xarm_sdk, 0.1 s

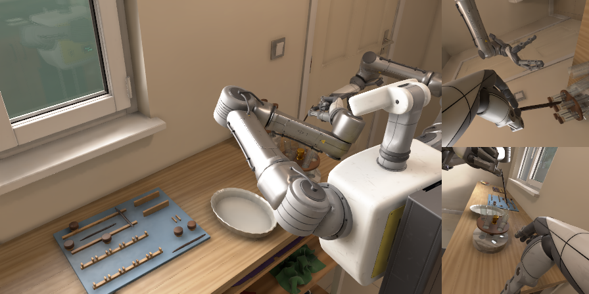R 559 -367 1025, -24 28 -93, 35 92 18, 104, tips 9 -10 133, 25 112 135, 6 113 135, -11 113 131. L 494 -157 1156, 94 23 -25, -26 96 -11, 0, tips 18 -43 123, 19 -60 124, 7 -48 70, -11 -45 62. Base. Camera -424 741 1799, 73 -42 -54, -51 -86 -1
right.set_servo_cartesian([559.3, -367.3, 1024.9, 168.8, -18.8, 162.9])
right.set_gripper_position(850)
right.move_thumb(8.8, -10.0, 133.1)
right.move_index(24.9, 112.3, 134.9)
right.move_middle(6.5, 112.7, 135.3)
right.move_ring(-11.3, 113.1, 131.3)
left.set_servo_cartesian([494.3, -156.9, 1155.7, -156.9, 74.2, -142.3])
left.set_gripper_position(0)
left.move_thumb(18.3, -42.7, 122.9)
left.move_index(19.0, -60.4, 124.1)
left.move_middle(6.9, -48.3, 69.5)
left.move_ring(-10.5, -45.2, 62.3)
base.move(0.0, 0.0, 0.0)

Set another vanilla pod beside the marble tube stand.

right.set_servo_cartesian([559.6, -366.8, 1024.9, 168.8, -18.8, 162.9])
right.move_thumb(8.8, -9.9, 133.1)
right.move_index(24.9, 112.2, 134.9)
right.move_middle(6.5, 112.7, 135.4)
right.move_ring(-11.4, 113.0, 131.4)
left.set_servo_cartesian([527.1, -145.1, 1158.8, -169.5, 61.4, -148.5])
left.move_thumb(19.1, -48.6, 120.2)
left.move_index(19.9, -54.6, 121.2)
left.move_middle(6.9, -47.8, 69.8)
left.move_ring(-10.5, -44.8, 62.5)
base.move(-0.1, 0.0, 0.0)
